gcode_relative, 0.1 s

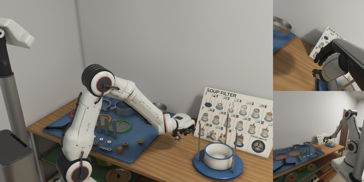R 690 -36 124, 36 8 -93, 92 14 37, 23, tips 21 44 177, 33 88 178, 9 88 178, -14 57 94, -30 56 85. Base. Camera -415 -874 1036, 62 66 -42, 71 -70 -4

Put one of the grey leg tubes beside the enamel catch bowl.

G91 G1 X-0.2 Y-0.2 Z0.9 A0.0 B0.0 C0.0 S22.7
